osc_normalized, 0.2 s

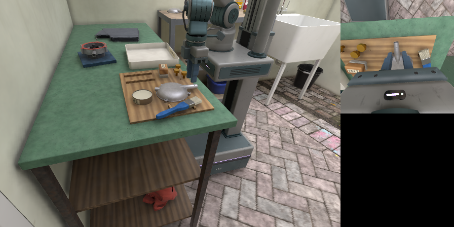R 330 325 890, 1 0 -100, -8 100 0, 28. Base. Camera 577 917 1195, -22 -77 -60, -97 25 3

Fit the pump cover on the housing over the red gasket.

[-0.011, -0.001, -0.074, 0.000, 0.000, 0.000, 0.50, 0.000, 0.000, 0.000]
